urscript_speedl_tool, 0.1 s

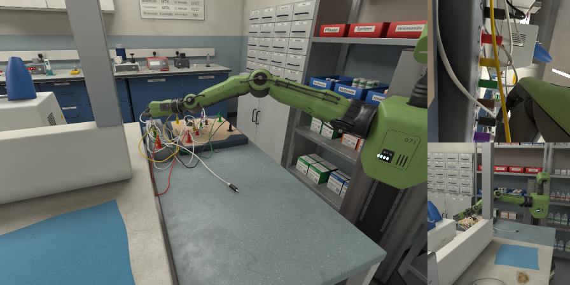R -290 329 929, -66 42 62, -74 -24 -63, 0, tips 13 38 107, 19 52 108, 7 44 64, -10 43 57. Base. Camera 411, 0 45 89, 100 -1 0

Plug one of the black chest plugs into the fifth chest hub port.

speedl(in_tool([0.000, -0.012, -0.018, 0.03, 0.00, 0.00]), a=5)
rq_move(255)
set_thumb([0.000, 0.000, 0.000])
set_index([0.000, 0.000, 0.000])
set_middle([0.000, 0.000, 0.000])
set_ring([0.000, 0.000, 0.000])
set_base([0.000, 0.000, 0.00])
